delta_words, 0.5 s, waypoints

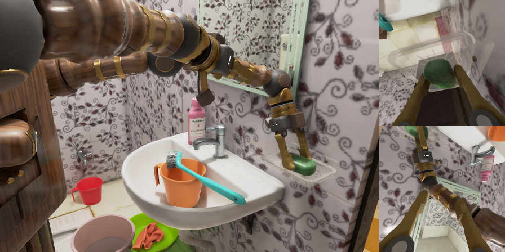R 95 114 616, 55 42 72, -80 0 60, 60. L 279 343 630, 24 88 -40, 85 1 53, 52. Camera 1182, 0 36 93, 100 0 0

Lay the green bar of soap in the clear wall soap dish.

R up 1 tipaway 0 L down 7 near 1 tipaway 0 close 9
